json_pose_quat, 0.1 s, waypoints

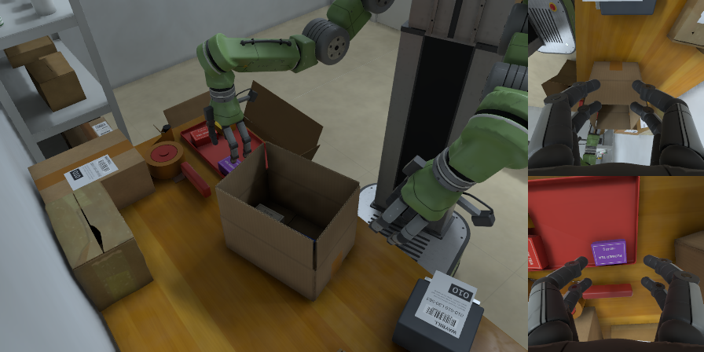R 481 -330 852, 4 1 -100, 31 95 2, 79, tips 19 -47 147, 18 47 147, -18 47 146, -18 -47 147. L 587 154 990, 1 -42 -91, 100 3 0, 44, tips 19 30 147, 18 -30 146, -18 -30 147, -18 31 146. Base. Camera 1056 298 1536, -54 -49 -69, -62 78 -7
{"right": {"position": [0.481, -0.330, 0.852], "rotation": [0.019, 0.155, 0.988, 0.007], "gripper": 0.079, "thumb": [0.019, -0.047, 0.147], "index": [0.018, 0.047, 0.147], "middle": [-0.018, 0.047, 0.146], "ring": [-0.018, -0.047, 0.147]}, "left": {"position": [0.587, 0.154, 0.990], "rotation": [0.155, 0.681, 0.700, -0.153], "gripper": 0.044, "thumb": [0.019, 0.030, 0.147], "index": [0.018, -0.030, 0.146], "middle": [-0.018, -0.030, 0.147], "ring": [-0.018, 0.031, 0.146]}, "base": [0.000, 0.000, 0.000]}

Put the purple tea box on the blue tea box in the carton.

{"right": {"position": [0.474, -0.343, 0.819], "rotation": [0.002, 0.122, 0.993, 0.001], "thumb": [0.019, -0.048, 0.147]}, "left": {"position": [0.587, 0.153, 0.990]}, "base": [0.000, 0.001, 0.000]}
